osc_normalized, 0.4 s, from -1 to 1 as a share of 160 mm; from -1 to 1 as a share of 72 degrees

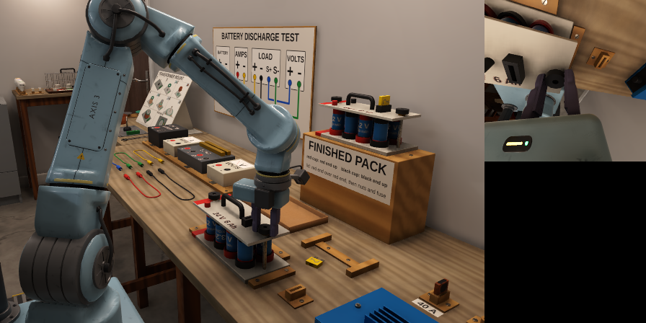R 422 -48 102, 0 0 -100, 45 -89 0, 27. Camera -21 -648 467, 51 81 -29, 85 -53 0

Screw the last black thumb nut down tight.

[0.008, -0.024, 0.002, 0.000, 0.000, -0.027, -0.15]
